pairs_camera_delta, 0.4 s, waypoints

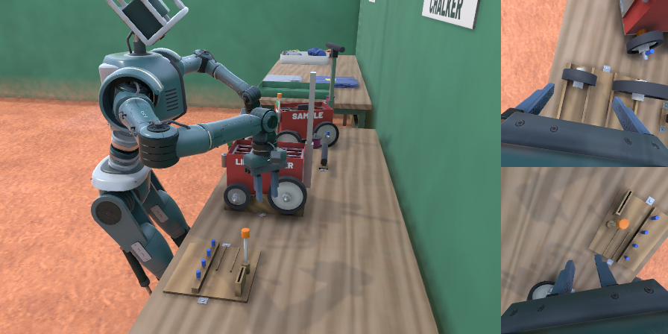R 45 76 1168, 6 94 33, -87 21 -45, 38. L 22 -153 1901, 8 69 72, 98 6 -17, 108. Base. Camera 1459, 0 -92 -38

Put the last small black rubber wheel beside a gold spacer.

R: position x=+0 y=+0 z=+0 | L: position x=-4 y=+16 z=+51 rotation rx=+4.9 ry=+0.3 rz=-0.9
